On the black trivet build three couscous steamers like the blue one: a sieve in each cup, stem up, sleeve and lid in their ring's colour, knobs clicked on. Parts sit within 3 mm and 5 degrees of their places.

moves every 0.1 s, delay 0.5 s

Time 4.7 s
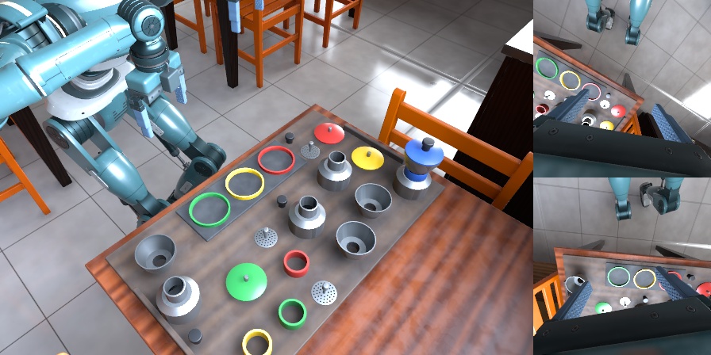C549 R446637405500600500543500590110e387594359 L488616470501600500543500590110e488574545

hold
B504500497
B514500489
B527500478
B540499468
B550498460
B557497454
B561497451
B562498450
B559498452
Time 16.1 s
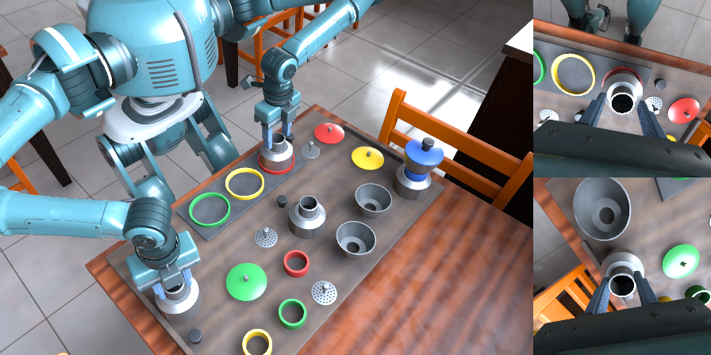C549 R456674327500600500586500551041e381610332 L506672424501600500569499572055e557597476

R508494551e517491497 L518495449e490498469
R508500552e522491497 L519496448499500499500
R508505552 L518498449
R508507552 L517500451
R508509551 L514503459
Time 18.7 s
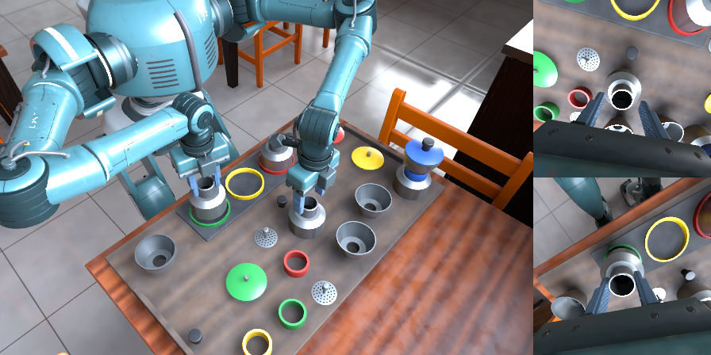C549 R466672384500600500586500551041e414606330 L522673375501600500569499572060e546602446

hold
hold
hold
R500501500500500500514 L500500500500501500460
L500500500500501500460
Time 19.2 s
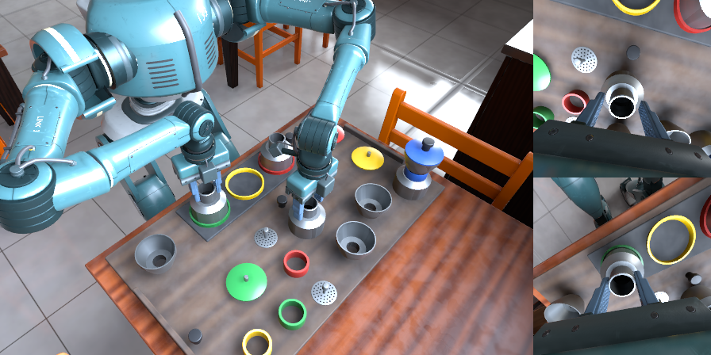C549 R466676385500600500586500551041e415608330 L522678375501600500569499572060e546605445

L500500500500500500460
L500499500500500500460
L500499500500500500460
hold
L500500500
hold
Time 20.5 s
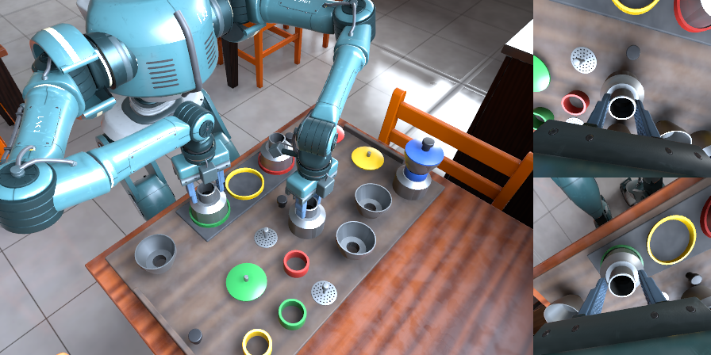C549 R466676385500600500586500551055e415608330 L522678375501600500570499572041e546605445

R515498461500503500500 L483474513
R517502455500504500500e488500499 L475478520
R518506452500505500500 L467484526
R519507450499505500500 L463490529
R519508450499504500500 L461495530
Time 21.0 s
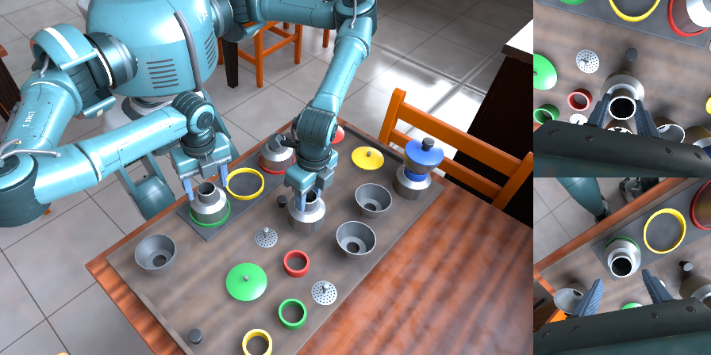C549 R468668379501600500587500549072e411604330 L521671376501600500570499572041e546602446

R519508451499504500500 L462498530
R519509451500504500500 L463501529e496492498
R519510451500504500500 L466504527e494492495
R519510450499505499500 L472507523
R519511451499505499500 L479509516
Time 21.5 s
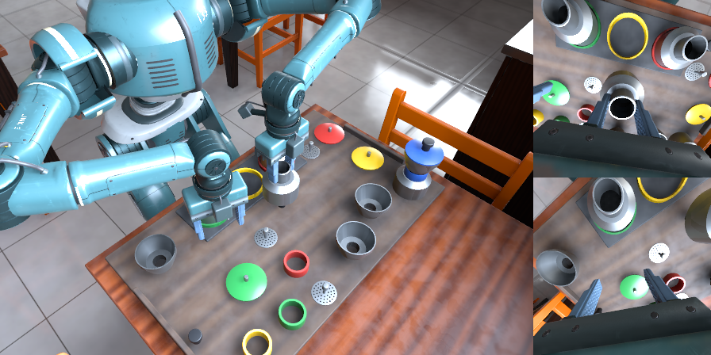C549 R477670354500600500591500542074e406605329 L505662389502600500570499572041e547593450

R519512452499504500500 L488511509
R518513455499504500500 L495511504
R516513462499504500500 L499508501
R512514470 L500504500
R508514483499501499500
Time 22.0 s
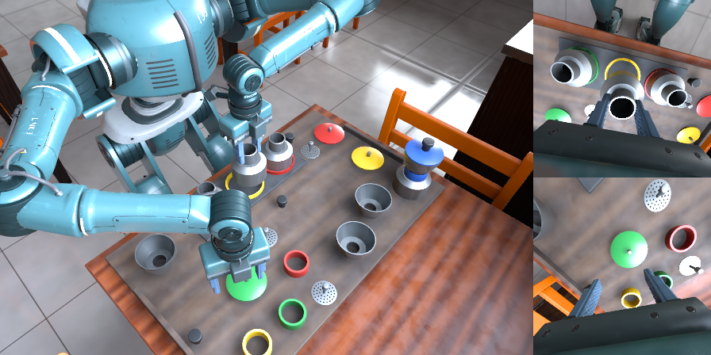C549 R486675327500600500594500534074e411609330 L487664403502600500570499572041e544590449

R504513493499501499500
R501509498
R501505500
hold
hold
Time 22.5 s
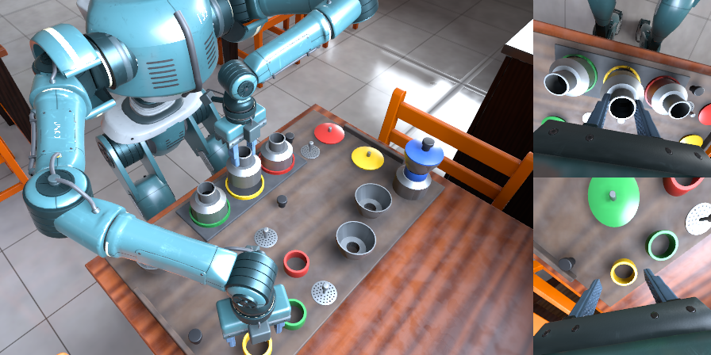C549 R494682306499600500596501528074e424614332 L485668404501600500570499572041e544592447

hold
hold
hold
R500507500 L500505500
R500515501 L500510500
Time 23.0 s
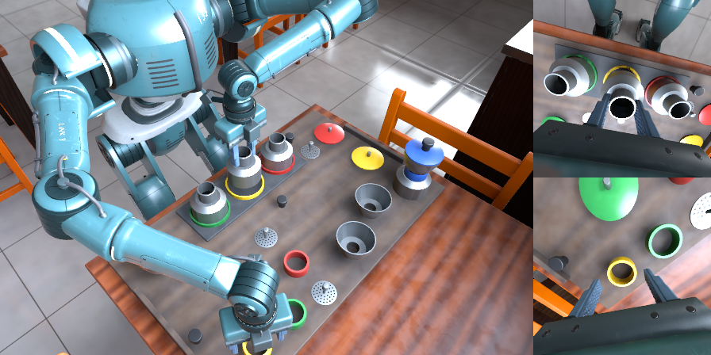C549 R494685305500600499596501527074e426617333 L485668404501600500570499572041e544592447

R499518501 L499513499
R499515500 L499513500
R500510500 L500511500
R500508500 L500509500
L500506500
R500501500 L500503500
L500501500
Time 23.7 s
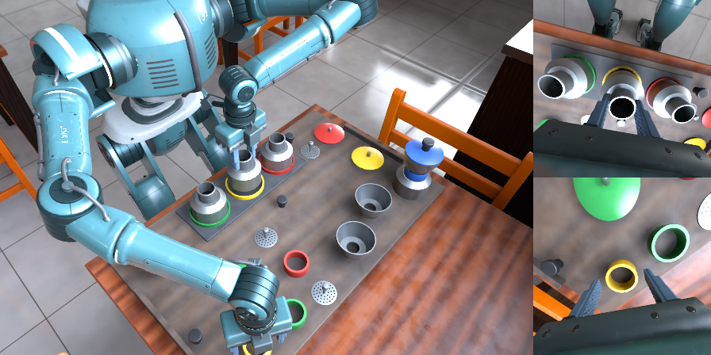C549 R494690306500600499596501528074e426619333 L485672404501600500570499572041e544594446

hold
hold
R500500500500500500460 L500500500500500500514
R500500500500500500460
R500500500500500500460
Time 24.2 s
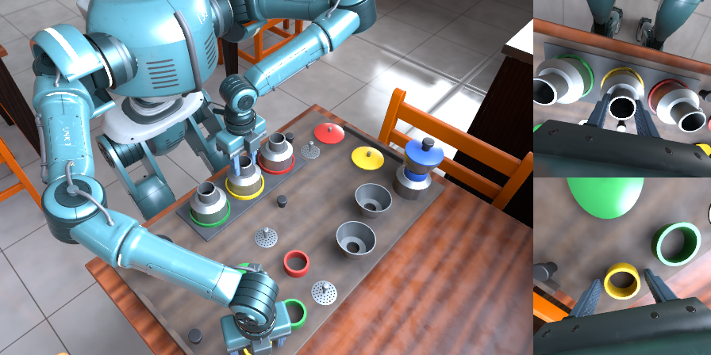C549 R494694306500600499596501528074e427621334 L485676404501600500570499572041e544596445

R500500500500500500460
R500500500500500500490
R500500500500500500490
R500500500500500500490
hold
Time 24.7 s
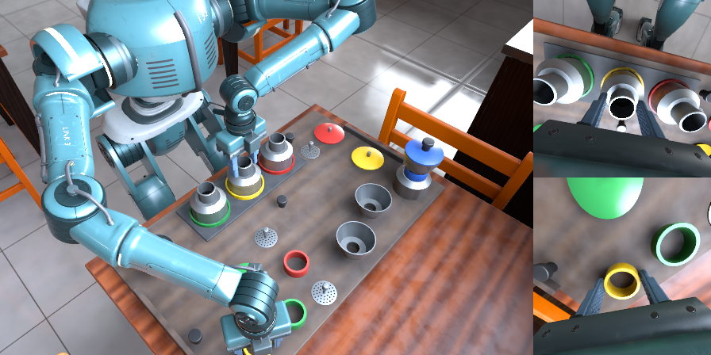C549 R494694306500600499596501527056e427621334 L485676404501600500570499572055e544596445

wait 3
R500493501 L500493500
R500486503e498489498 L501484501
R499481512 L503476501
R497480523 L508472502500499500500
R496481535 L520471506500498500500
R496481543 L532472510500497500500
R496482549 L541475512500497500500
R495484551 L545480513501497500500e515494545
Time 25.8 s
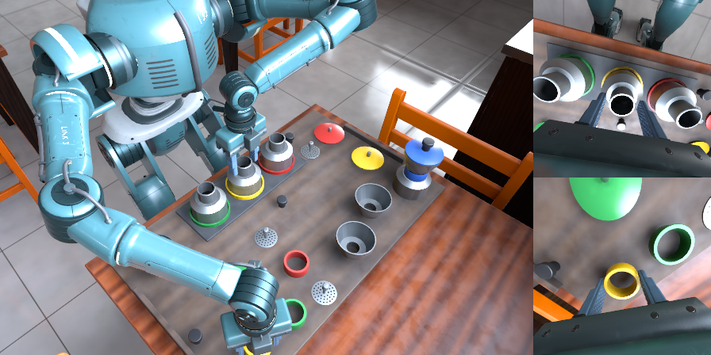C549 R494691306500600499596500528055e426619333 L485673404501600500570499572055e544595446

R495486551 L548483514501497500500e512497545
R495487551 L550484514500497500500e511502546
R495487551 L550486514500497500500e508504542
R495488552 L550487514500497499500e505504539
R495488551 L549487514501497499500e503504534
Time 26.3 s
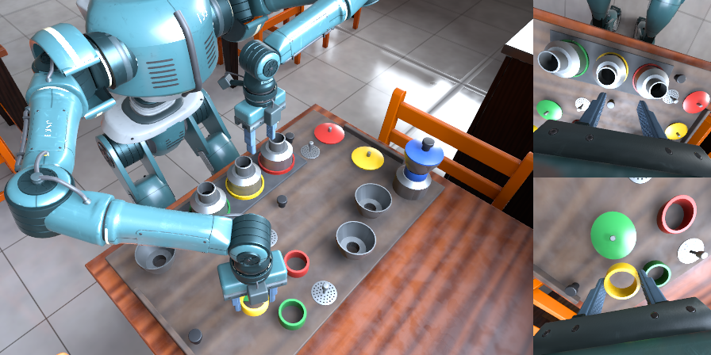C549 R493680325500600499596500527055e419612331 L498658408501600499567500575055e550589461

R496488551 L549488514501497500500e501505530
R496488551 L544489512500497500500
R495488551 L536490510500497499500
R494488551e524490510 L526493507
R495489550e526489512 L517496505
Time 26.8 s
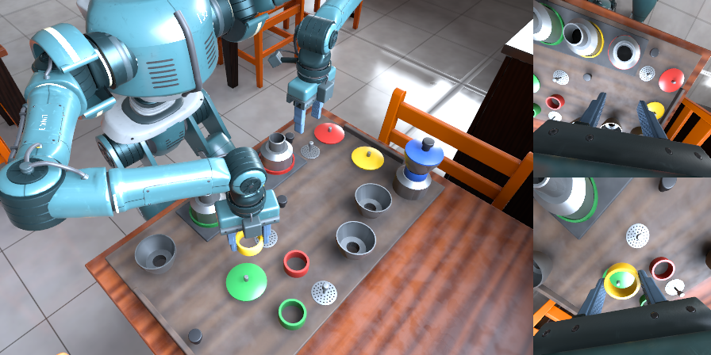C549 R490673353500600499596500527055e419607331 L525649415501600500562500578055e556589485

R496491549e528490514 L508498502
R496494547
R497497538 L500500500
R497501528 L500501500500499500500
R498505516
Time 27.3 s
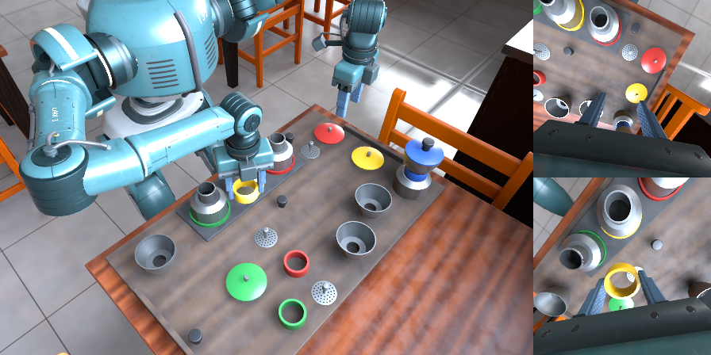C549 R488666381500600499596500527055e429603335 L546644422501600500559499581055e556592497

R499509507
R500508502
R500505501
hold
hold
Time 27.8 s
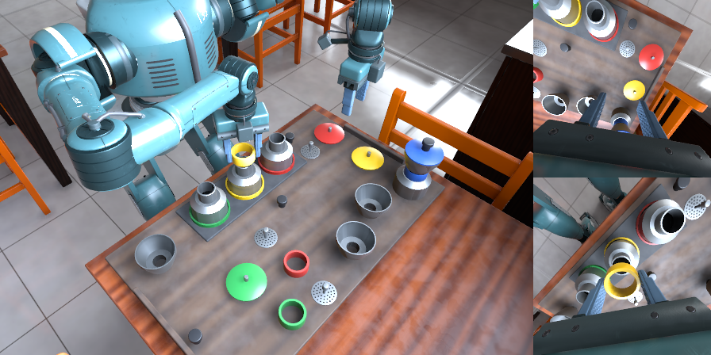C549 R486664403501600499596500527055e443599342 L549643422501600501558499581055e556592498

hold
hold
hold
R500502499
R500505499
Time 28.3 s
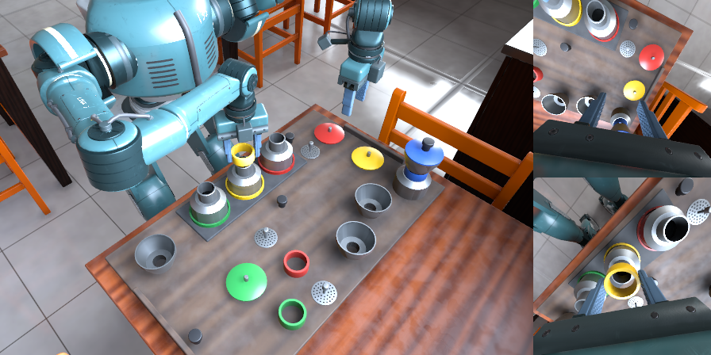C549 R486667405501600500596499527055e444601343 L549643422501600501558499582055e556592498

R500506499
R500506500
R500507500
R500507500
R500504500
hold
R500500500501500500500
hold
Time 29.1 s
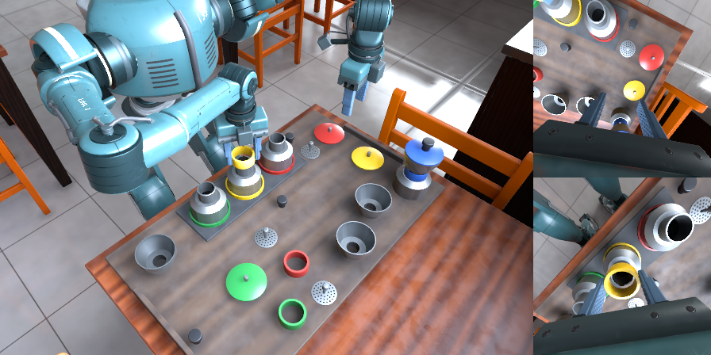C549 R486669405501600500596499527055e445602343 L549643422501600501558499582055e556592498

hold
R500506500
R500512500
R500513500
R501510500
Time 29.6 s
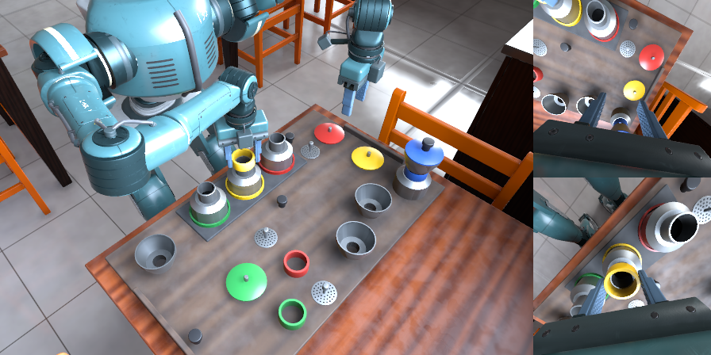C549 R486671405501600500596499527055e445604343 L549643422501600501558499582055e556592498

R500507501
R500505500
hold
hold
R500501500500500500514
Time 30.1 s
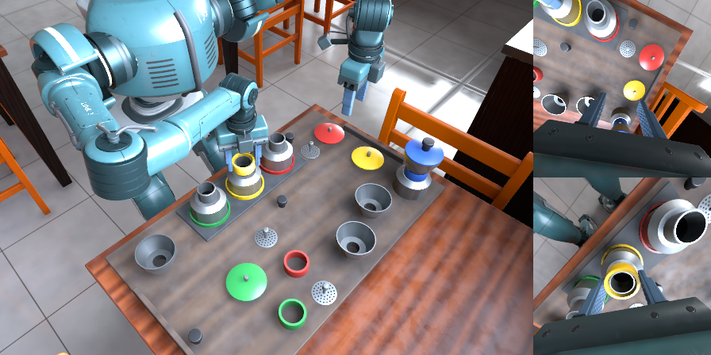C549 R486675405501600500596499527055e445606343 L549643422501600501558499582055e556592498

hold
hold
hold
hold
hold
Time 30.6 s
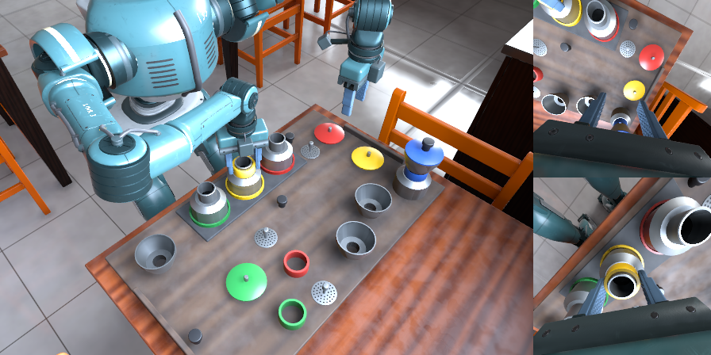C549 R486677405501600500596499527055e445607343 L549643422501600501558499582055e556592498

L500500499500500500519
L497502494500501499500
R500498500 L494506487499502499500
R500493500 L490510477498504498500
R500486499 L487513469498505497500
R499479498 L483517462497506497500
R498473496500501500500 L481519457496506496500e497499459
